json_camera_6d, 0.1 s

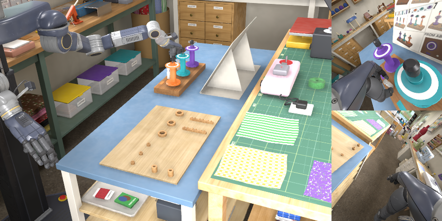R -370 130 1121, 5 87 48, 85 22 -48, 96, tips 15 -12 123, 21 106 124, 4 106 125, -13 107 122, -28 104 102. L 65 -246 1980, 19 90 39, -64 42 -65, 13, tips 15 -27 124, 15 -67 125, 7 -42 71, -10 -39 63, -21 -38 57. Base. Camera 808, -5 -87 -48
{"right": {"position": [-0.370, 0.130, 1.121], "rotation": [0.526, -0.434, 0.732, 0.849, 0.219, -0.481], "gripper": 0.096, "thumb": [0.015, -0.012, 0.123], "index": [0.021, 0.106, 0.124], "middle": [0.004, 0.106, 0.125], "ring": [-0.013, 0.107, 0.122], "little": [-0.028, 0.104, 0.102]}, "left": {"position": [0.065, -0.246, 1.980], "rotation": [0.744, 0.126, -0.656, -0.640, 0.415, -0.646], "gripper": 0.013, "thumb": [0.015, -0.027, 0.124], "index": [0.015, -0.067, 0.125], "middle": [0.007, -0.042, 0.071], "ring": [-0.010, -0.039, 0.063], "little": [-0.021, -0.038, 0.057]}, "base": [0.000, 0.000, 0.000]}

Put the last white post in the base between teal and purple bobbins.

{"right": {"position": [-0.370, 0.130, 1.121], "rotation": [0.526, -0.434, 0.731, 0.849, 0.218, -0.481], "gripper": 0.096, "thumb": [0.015, -0.012, 0.123], "index": [0.021, 0.106, 0.124], "middle": [0.004, 0.106, 0.125], "ring": [-0.013, 0.107, 0.122], "little": [-0.028, 0.104, 0.102]}, "left": {"position": [0.065, -0.249, 1.978], "rotation": [0.744, 0.126, -0.656, -0.640, 0.415, -0.646], "gripper": 0.013, "thumb": [0.015, -0.027, 0.124], "index": [0.015, -0.067, 0.126], "middle": [0.006, -0.042, 0.072], "ring": [-0.010, -0.040, 0.064], "little": [-0.021, -0.038, 0.058]}, "base": [0.000, 0.000, 0.000]}
